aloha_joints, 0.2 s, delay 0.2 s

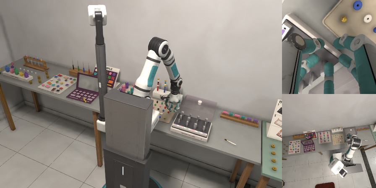R joints 20 17 131 1 31 -10, 424 -128 136, 0 1 -100, 98 -19 0, 36, tips 0 -26 147, 24 -8 147, 15 21 147, -15 21 146, -25 -8 146. Torso joints 722. Base. Camera -1024 -464 1219, 77 32 -55, 41 -91 4
[0.345, 0.304, 2.295, 0.019, 0.543, -0.172, 0.23, 0.000, -0.026, 0.147, 0.024, -0.008, 0.147, 0.015, 0.021, 0.147, -0.015, 0.021, 0.146, -0.025, -0.008, 0.146, 0.722, 0.000, 0.000, 0.000]

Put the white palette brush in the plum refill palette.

[0.608, 0.399, 2.119, -0.005, 0.624, -0.375, 0.23, 0.000, -0.026, 0.147, 0.024, -0.008, 0.147, 0.015, 0.021, 0.146, -0.015, 0.020, 0.146, -0.025, -0.008, 0.146, 0.722, 0.000, 0.000, 0.000]
